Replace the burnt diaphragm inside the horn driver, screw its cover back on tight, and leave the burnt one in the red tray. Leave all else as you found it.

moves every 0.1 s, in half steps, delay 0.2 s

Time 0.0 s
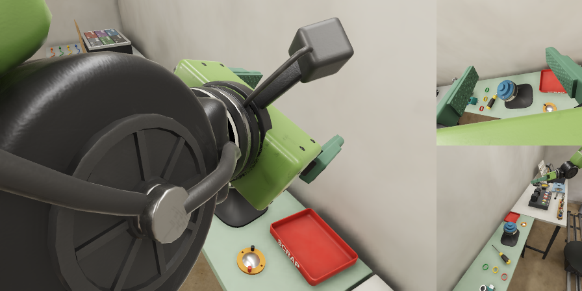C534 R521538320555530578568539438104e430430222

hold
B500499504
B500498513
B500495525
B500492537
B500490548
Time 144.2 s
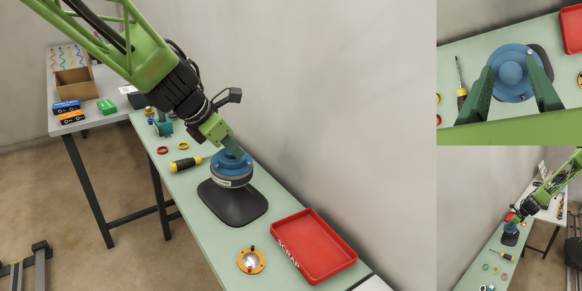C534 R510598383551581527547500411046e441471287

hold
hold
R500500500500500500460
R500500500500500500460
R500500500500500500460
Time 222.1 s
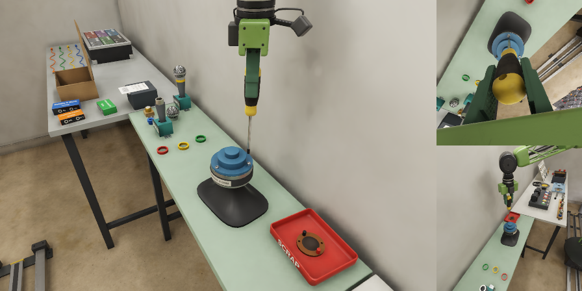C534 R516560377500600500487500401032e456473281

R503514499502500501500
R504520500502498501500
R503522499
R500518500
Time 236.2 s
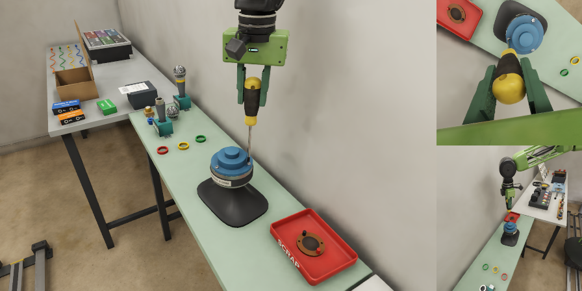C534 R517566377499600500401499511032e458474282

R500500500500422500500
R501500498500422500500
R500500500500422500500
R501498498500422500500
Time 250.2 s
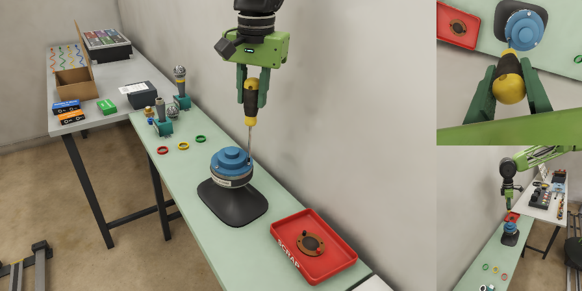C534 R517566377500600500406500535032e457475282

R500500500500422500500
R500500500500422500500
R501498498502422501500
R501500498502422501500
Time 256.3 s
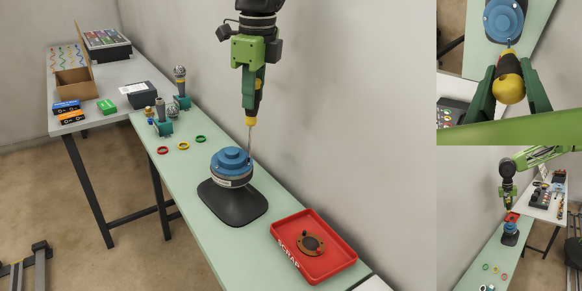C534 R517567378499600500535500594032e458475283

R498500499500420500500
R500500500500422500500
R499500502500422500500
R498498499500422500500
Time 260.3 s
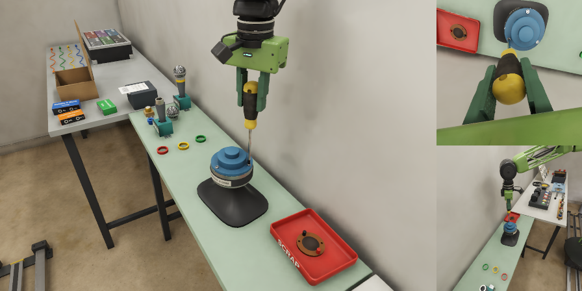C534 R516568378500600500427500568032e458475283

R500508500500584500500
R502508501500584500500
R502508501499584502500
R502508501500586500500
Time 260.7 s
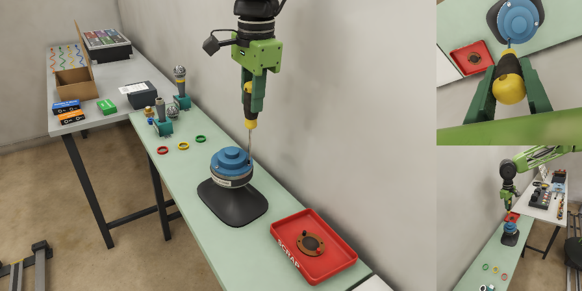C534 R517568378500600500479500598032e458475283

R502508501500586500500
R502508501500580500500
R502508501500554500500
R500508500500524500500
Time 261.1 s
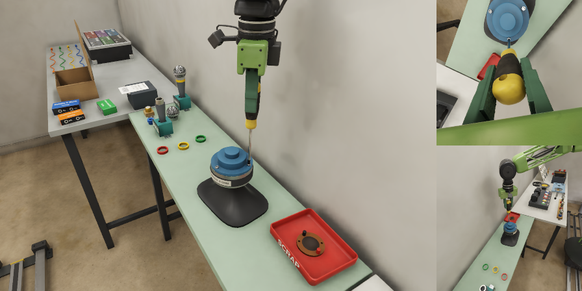C534 R517568378500600500536500593032e458475283

hold
hold
R500508500500492500500
R500506500500478500500
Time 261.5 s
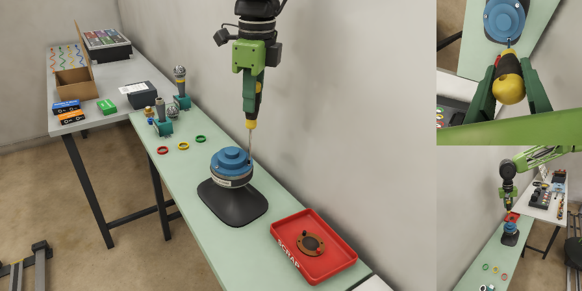C534 R517568378500600500543500590032e458475283

R502498501500482500500
R502490501
R500480500
R499476502500494500500
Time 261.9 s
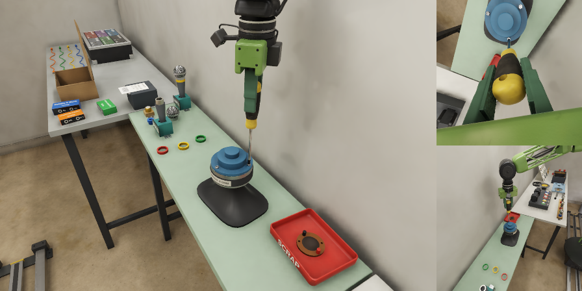C534 R517568378499600500533500595032e458475283

R499482506500464500500
R499494509500434500500
R496496514500420500500
R495494520500418500500
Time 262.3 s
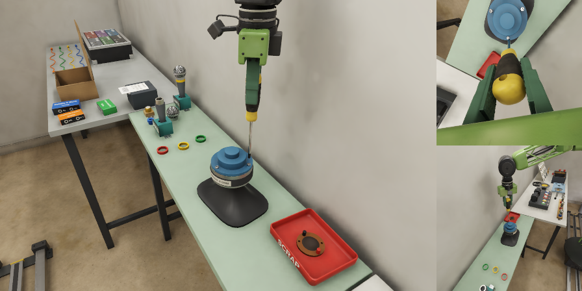C534 R517564379500600500507500600032e458475283

R493492524500418500500
R489490526500418500500
R487492527500418500500
R484494528502418501500
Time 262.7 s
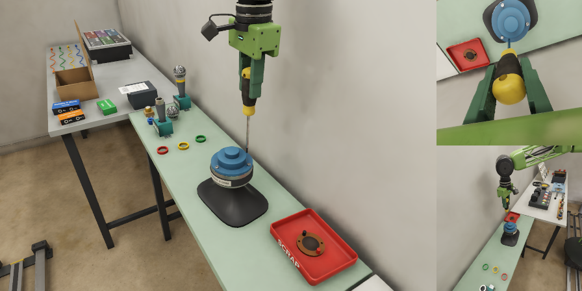C534 R515562384500600500446500584032e457478286

R480494526502416501500
R478494522500416500500
R477496519500418500500
R479496516500418500500
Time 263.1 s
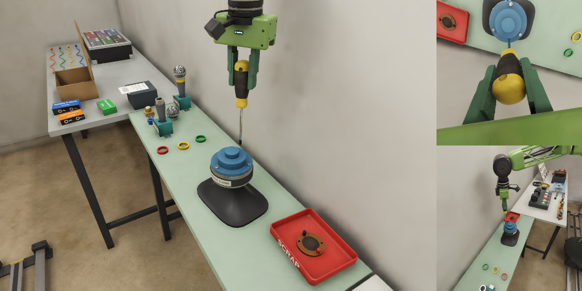C534 R511561389499600500407499536032e455480290

R479496513503418499500
R480498511503418499500
R485498505500418500500
R491500504500422500500
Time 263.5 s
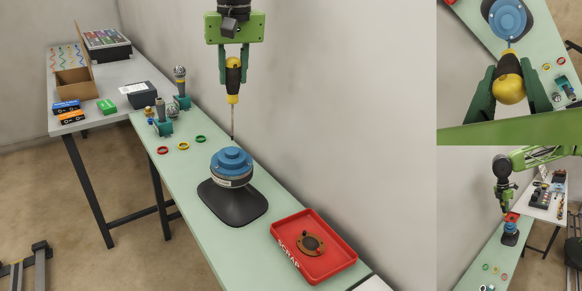C534 R506560392500600501404500474032e453480291

R495500501500448500500
hold
hold
R501500498500500500500
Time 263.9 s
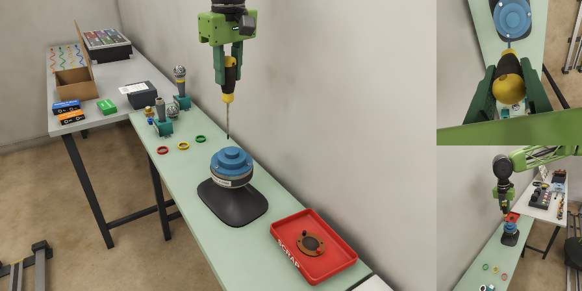C534 R505560393500600500421500439032e452480292

hold
R502500501500502500500
R502506501500528500500
R503514499500560500500
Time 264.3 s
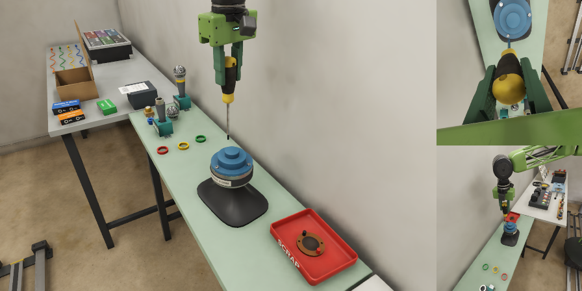C534 R505561393500600500421500439032e452481292

R501518498500578500500
R501518498500580500500
R503516499500558500500
R503512499500526500500
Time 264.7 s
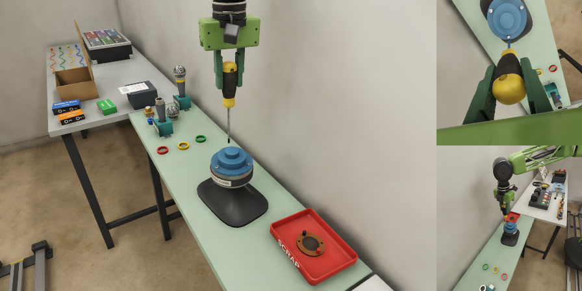C534 R505564393500600500401500488032e452481292

R500508500
hold
hold
R500502500500500500500
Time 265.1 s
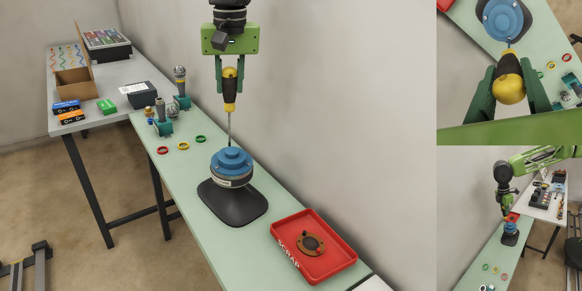C534 R506566393500600500400500499032e453481292

R500510500
R500516500500506500500
R500510500500534500500
R500508500500564500500
R501508503500578500500
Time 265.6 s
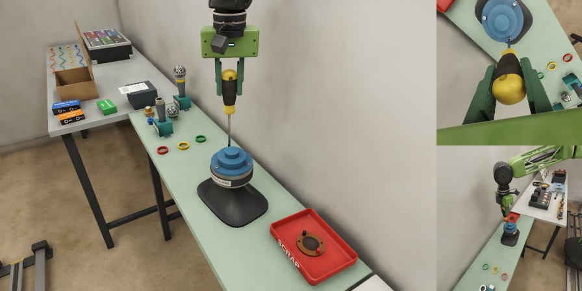C534 R506568393500600501400500505032e453481292

R501508503500580500500
R501508503499580502500
R502508501500580500500
R502508501500580500500
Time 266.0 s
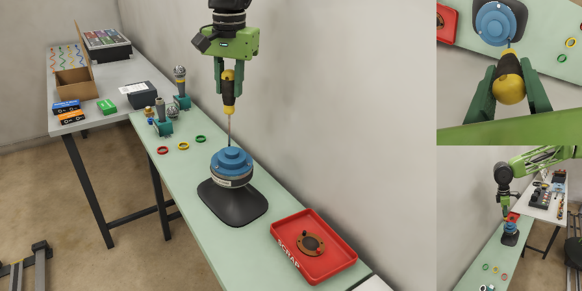C534 R506568393500600500419500559032e453482293

R502506501500582500500
R502506501500582500500
R502506501500580500500
R502506501500580500500
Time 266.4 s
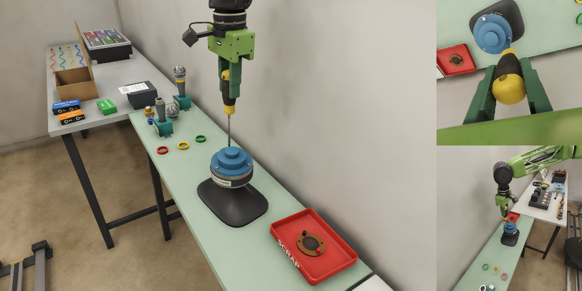C534 R506568393500600500468500595032e453482293

R502506501500580500500
R502506501501580498500
R502506501501582498500
R502506501500582500500
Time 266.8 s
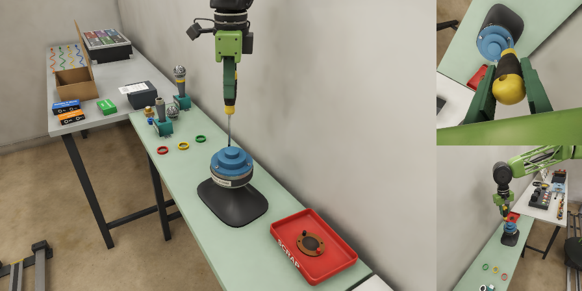C534 R506568393499600500527500596032e453482293

R502506501500580500500
R502506501501580498500
R502506501501580498500
R502506501501580498500
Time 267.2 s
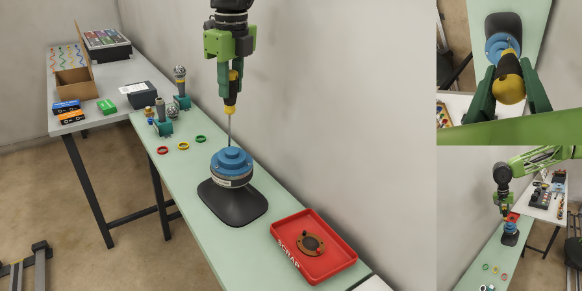C534 R506568393499600500578501563032e453482293

R503506499500582500500
R503506499501572498500
R502506501501540498500
R502506501499512497500
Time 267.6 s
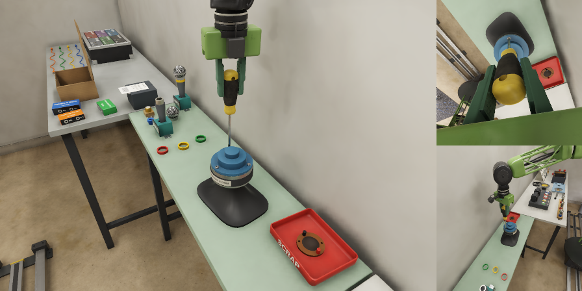C534 R506568393499600500600501508032e453482292

hold
R502506501
R502504501
R500494500
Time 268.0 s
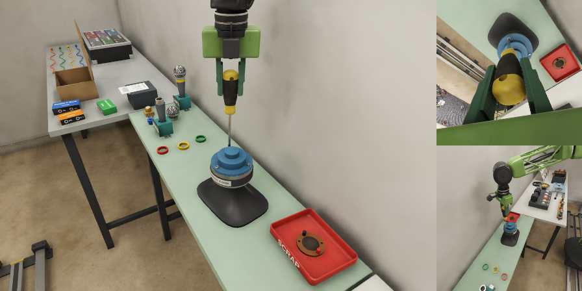C534 R506568393499600500600501497032e453482292

R501488498501490498500
R501488498501460498500
R500496500500434500500
R499500502500424500500
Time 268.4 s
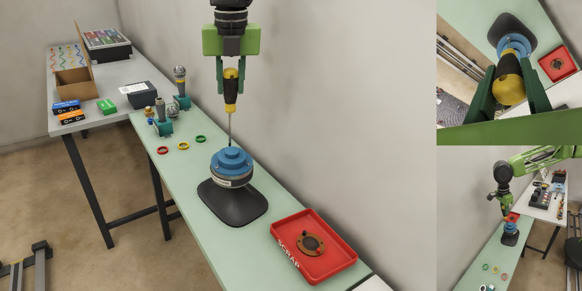C534 R506566392500600500599500510032e453481292

R499500502500422500500
R499498502500422500500
R499500502500422500500
R500500500500422500500
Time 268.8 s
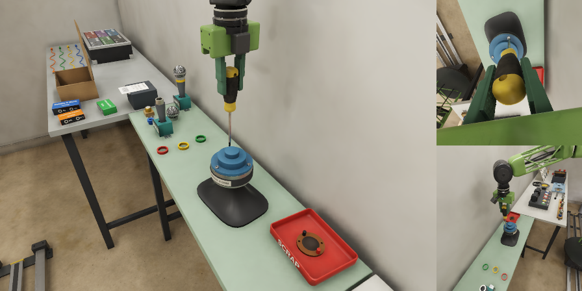C534 R506566393500600500577500564032e453482292

R500500500500422500500
R500500500500420500500
R500498500500420500500
R499500502500422500500
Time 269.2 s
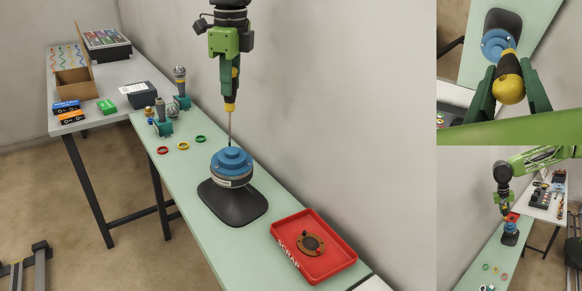C534 R506566393500600500526500596032e453482292

R499500502500422500500
R498500499500422500500
R498498499500422500500
R500500500500422500500
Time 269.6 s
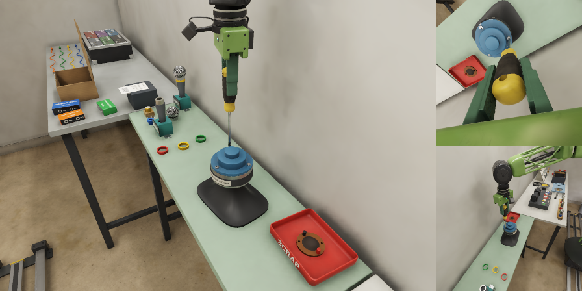C534 R506566393500600500467500594032e453482292

R500500500500422500500
R500500500500422500500
R498498499500422500500
R498500499500420500500
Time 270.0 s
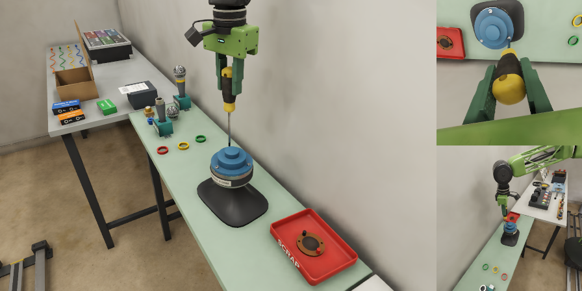C534 R506566393500600500419500559032e453482292

R499500497500420500500
R501500498500422500500
R500498500500422500500
R500500500500422500500
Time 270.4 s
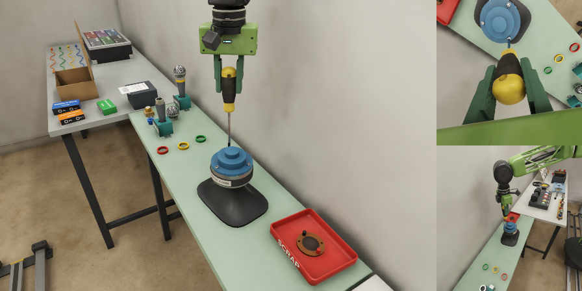C534 R505566393500600500400500503032e453481292

R500500500500422500500
R501500498500422500500
R501498498500422500500
R501498498500422500500
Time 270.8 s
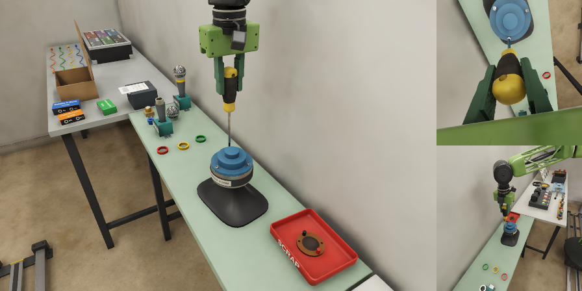C534 R506566393500600500416500446032e453481292

R500500500500422500500
R500500500500420500500
R500500500500420500500
R501502498502428501500
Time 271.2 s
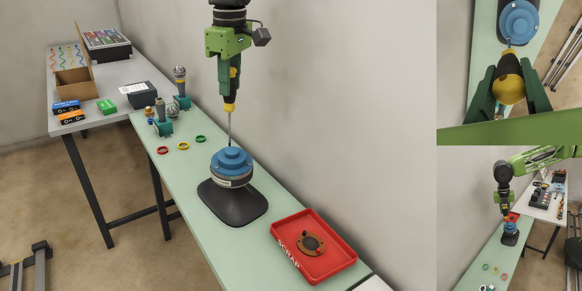C534 R506566392500600500462500407032e453481292

R501510498502456501500
R500516500500490500500
R499512502500530500500
R500508500498564499500
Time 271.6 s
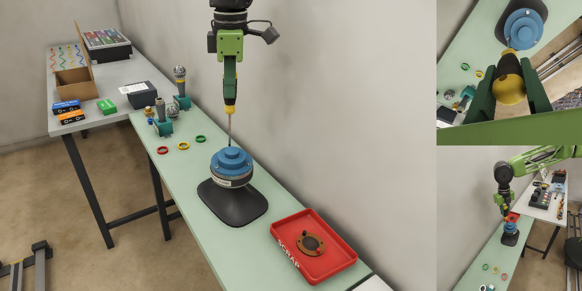C534 R506568392499600501495501400032e453481292

R500508500500578500500
R499508502499580502500
R499508502497580501500
R499508502497580501500
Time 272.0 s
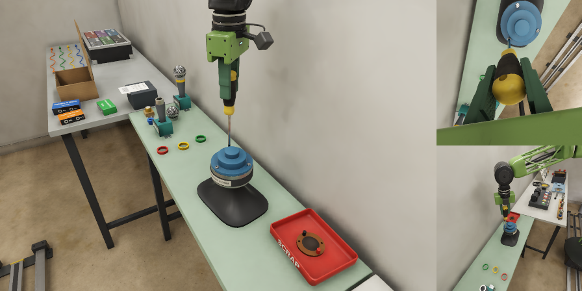C534 R506568392500600501445501416032e453481292

R500508500500582500500
R502508501499582502500
R501508503499580502500
R499508502500580500500
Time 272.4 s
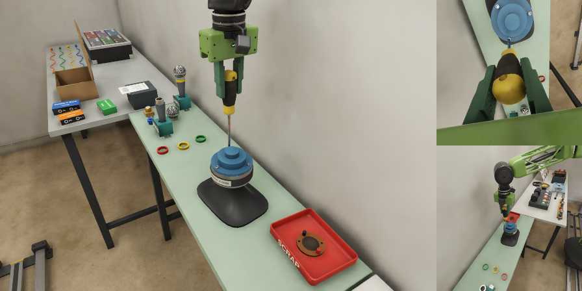C534 R505568392500600501407500462032e453481292

R500508500500582500500
R502508501499582502500
R501508503499580502500
R501508503500580500500
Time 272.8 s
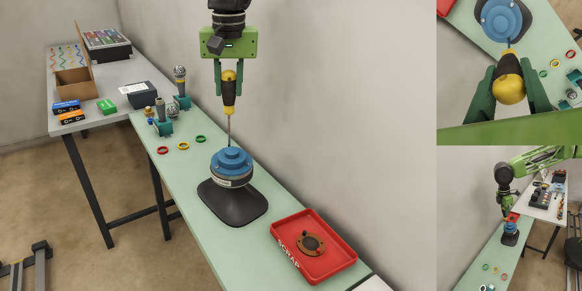C534 R506568393500600501402499522032e453481292

R501508503500580500500
R502508501500580500500
R502508501500582500500
R502508501500582500500
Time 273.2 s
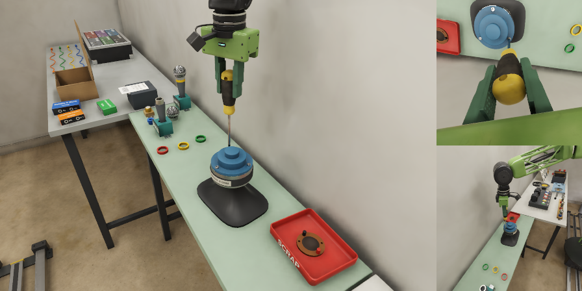C534 R505568393500600500432500573032e453482292

R502508501500580500500
R502506501500580500500
R502506501500582500500
R502506501500582500500
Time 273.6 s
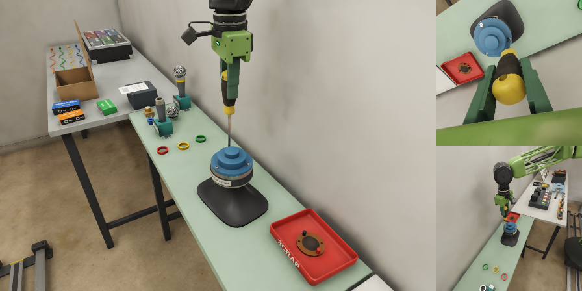C534 R506568393500600501485499599032e453482292

R502506501500580500500
R502506501500580500500
R502506501500580500500
R503506499500580500500
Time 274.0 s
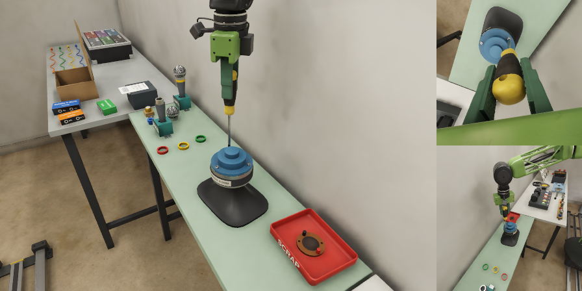C534 R506568393499600500544500590032e453482292

R503506499500582500500
R500506500498582499500
R500506500498580499500
R500506500498580499500
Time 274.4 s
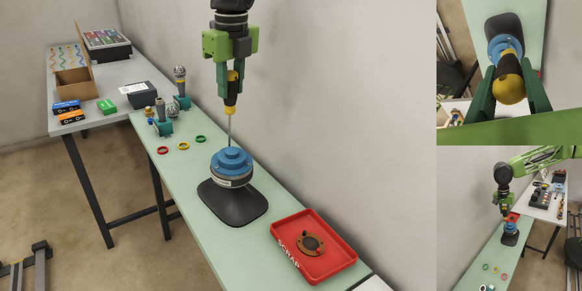C534 R506568393499600501588500548032e453482292

R503506499500578500500
R502506501500554500500
hold
R500506500498506499500
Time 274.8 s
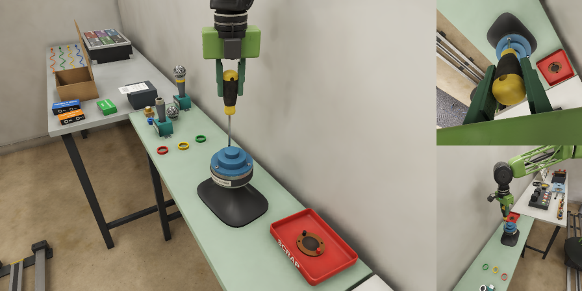C534 R506568392499600501600501499032e453482292

hold
hold
R502496501
R502488501498496499500
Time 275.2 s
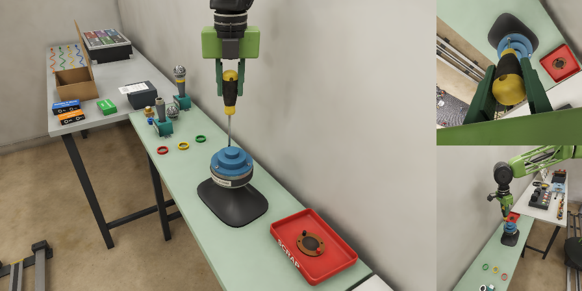C534 R506568392499600501600501497032e453481292

R500488500501468498500
R498494499500436500500
R500500500500424500500
R501502503500422500500
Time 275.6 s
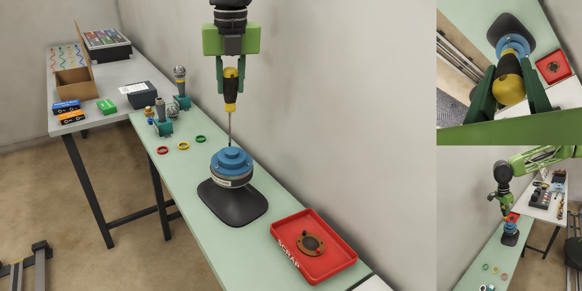C534 R506566392500600500598500522032e453481292

R500498500500422500500
R500500500500422500500
R500500500500422500500
R499498502500422500500
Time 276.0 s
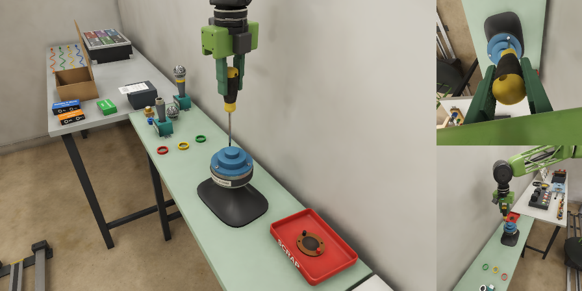C534 R506566393500600500568500573032e453482292

R499500502500422500500
R499500502500420500500
R498500499500420500500
R498500499500422500500
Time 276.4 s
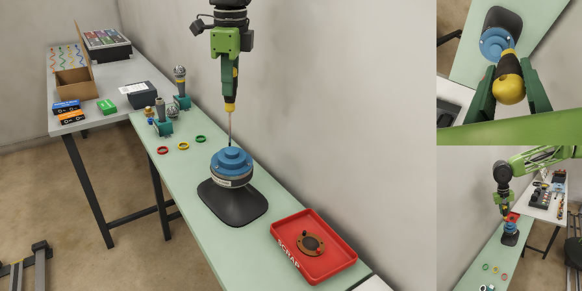C534 R506566393500600500515500599032e453482292

R500498500500422500500
R500500500500422500500
R498500499500422500500
R498500499500422500500
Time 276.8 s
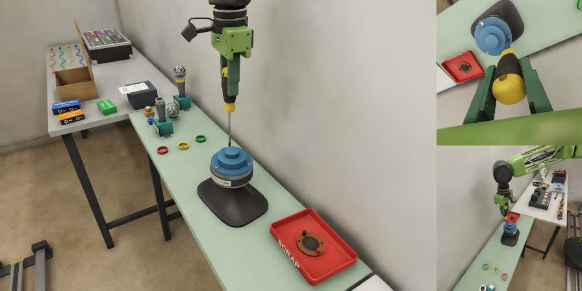C534 R506566393500600500456500590032e453482292

R500500500500422500500
R500500500500422500500
R498498499500422500500
R498498499500420500500
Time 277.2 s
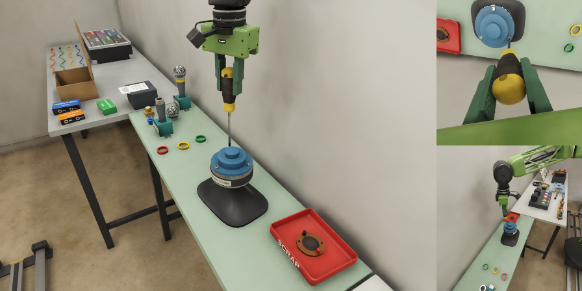C534 R506566393500600500413500549032e453481292

R501500498500420500500
R501500498500422500500
R501500498500422500500
R500500500500422500500
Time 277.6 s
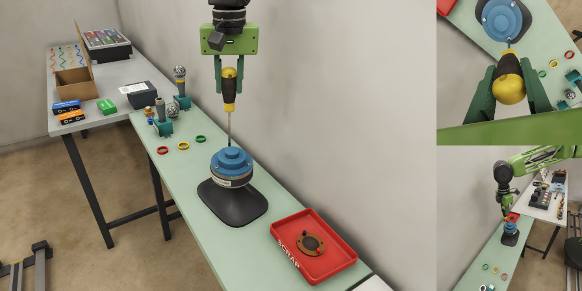C534 R506566393500600500400500491032e453481292

R500500500500422500500
R498498499500422500500
R499498497500422500500
R501500498500422500500
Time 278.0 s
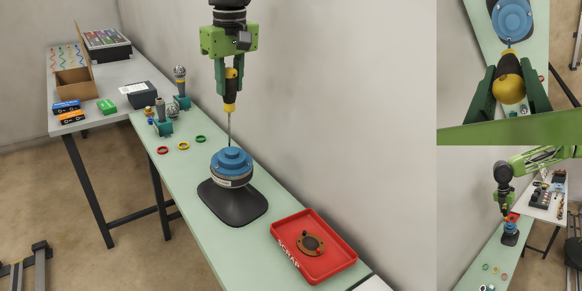C534 R505566392500600500423500436032e453481292

R503500499500422500500
R502500501502420501500
R500500500502422501500
R500508500501448498500
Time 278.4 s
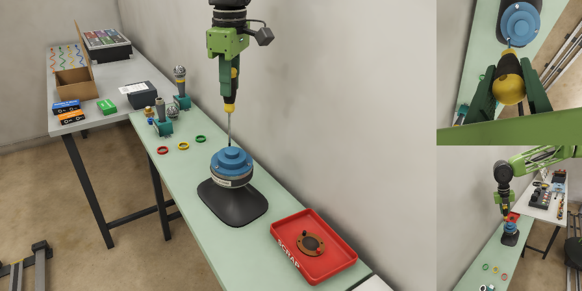C534 R506566392500600500474500404032e453481292

R500516500501484498500
R500514500500524500500
R500508500499558502500
R500508500497576501500
